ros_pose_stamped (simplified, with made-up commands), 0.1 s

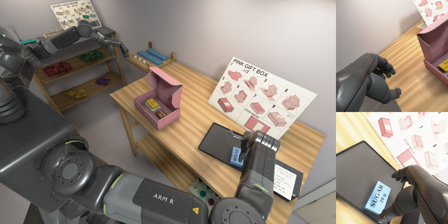R 511 -511 900, 0 0 -100, 98 18 0, 93, tips 15 -7 124, 21 100 126, 4 101 125, -12 101 122, -27 100 105. L 564 253 1067, 6 -22 -97, -89 42 -15, 34, tips 15 -22 125, 21 -72 126, 4 -71 125, -13 -72 122, -28 -74 109. Base. Camera 12 -473 1530, 56 41 -72, 58 -81 0
right_pose: {position: {x: 0.5109, y: -0.5111, z: 0.9001}, orientation: {x: 0.640, y: 0.769, z: 0.000, w: 0.001}}
right_gripper: {position: 0.0930}
right_thumb: {thumb_x: 0.0146, thumb_y: -0.0073, thumb_z: 0.1245}
right_index: {index_x: 0.0206, index_y: 0.1005, index_z: 0.1259}
right_middle: {middle_x: 0.0042, middle_y: 0.1009, middle_z: 0.1255}
right_ring: {ring_x: -0.0123, ring_y: 0.1013, ring_z: 0.1217}
right_little: {little_x: -0.0274, little_y: 0.1002, little_z: 0.1046}
left_pose: {position: {x: 0.5636, y: 0.2527, z: 1.0672}, orientation: {x: 0.525, y: -0.843, z: 0.112, w: 0.034}}
left_gripper: {position: 0.0344}
left_thumb: {thumb_x: 0.0152, thumb_y: -0.0220, thumb_z: 0.1246}
left_index: {index_x: 0.0206, index_y: -0.0715, index_z: 0.1256}
left_middle: {middle_x: 0.0041, middle_y: -0.0712, middle_z: 0.1252}
left_ring: {ring_x: -0.0127, ring_y: -0.0721, ring_z: 0.1217}
left_little: {little_x: -0.0276, little_y: -0.0736, little_z: 0.1092}
base: {forward: 0.0000, left: 0.0000, turn_left: 0.000}

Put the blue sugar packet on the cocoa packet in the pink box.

right_pose: {position: {x: 0.5093, y: -0.5091, z: 0.8897}, orientation: {x: 0.639, y: 0.769, z: 0.000, w: 0.001}}
right_gripper: {position: 0.0927}
right_thumb: {thumb_x: 0.0147, thumb_y: -0.0068, thumb_z: 0.1245}
right_index: {index_x: 0.0205, index_y: 0.0996, index_z: 0.1260}
right_middle: {middle_x: 0.0042, middle_y: 0.1011, middle_z: 0.1255}
right_ring: {ring_x: -0.0122, ring_y: 0.1006, ring_z: 0.1216}
right_little: {little_x: -0.0274, little_y: 0.0995, little_z: 0.1051}
left_gripper: {position: 0.0341}
left_thumb: {thumb_x: 0.0154, thumb_y: -0.0224, thumb_z: 0.1238}
left_index: {index_x: 0.0207, index_y: -0.0720, index_z: 0.1249}
left_middle: {middle_x: 0.0035, middle_y: -0.0715, middle_z: 0.1254}
left_ring: {ring_x: -0.0124, ring_y: -0.0711, ring_z: 0.1216}
left_little: {little_x: -0.0277, little_y: -0.0737, little_z: 0.1092}
